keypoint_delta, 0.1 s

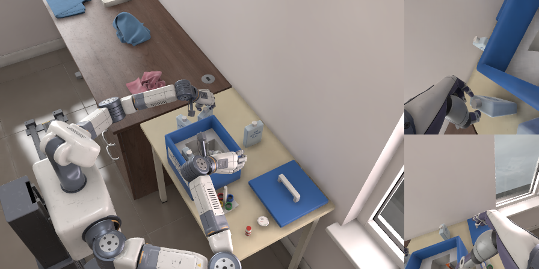R 80 1195 901, 4 66 75, 100 0 -4, 96, tips 15 -12 123, 21 106 124, 4 106 125, -13 107 122, -28 104 102. L 5 1401 1321, -6 94 34, -98 0 -18, 21, tips 15 -22 124, 16 -72 126, 6 -43 74, -10 -41 66, -22 -39 60. Base. Camera 1557, -1 77 64, 100 1 0

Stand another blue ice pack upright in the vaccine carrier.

R500500500 L499509501506500500495500498t500496500i500506500m500500500r500500500l501499500 B500500500
